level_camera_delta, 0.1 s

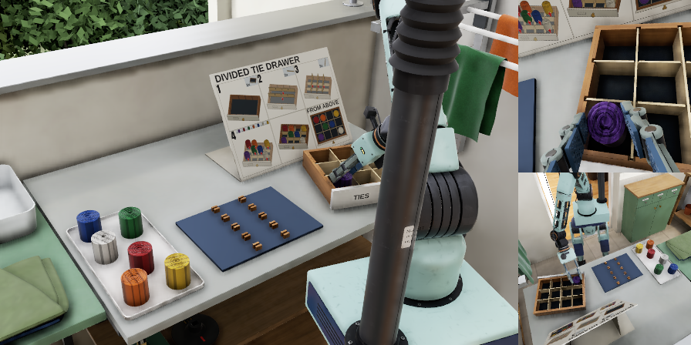R 228 738 1242, -37 78 50, 81 0 59, 45. Base. Camera 816, 1 51 86, 100 -1 0

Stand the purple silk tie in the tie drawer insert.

R500501500500500499497 B500500500
